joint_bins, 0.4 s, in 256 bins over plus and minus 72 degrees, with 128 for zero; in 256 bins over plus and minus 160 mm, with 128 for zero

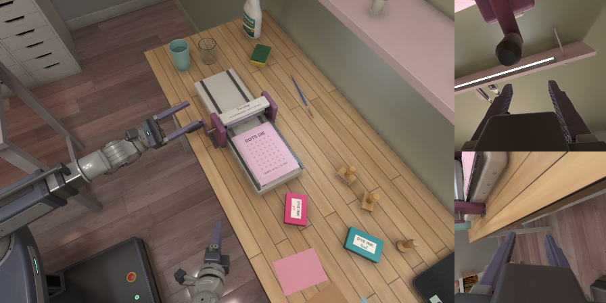R joints 7 46 77 53 -71 10, 667 -64 913, 41 71 -58, -22 -53 -82, 44. L joints 8 19 24 145 -16 23, 720 232 1105, 97 -2 23, -4 97 22, 54. Torso joints 561. Camera 639 -226 1730, 18 43 -89, 91 -42 -2

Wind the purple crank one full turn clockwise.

128 128 128 128 128 128 140 128 128 128 128 128 128 172 96
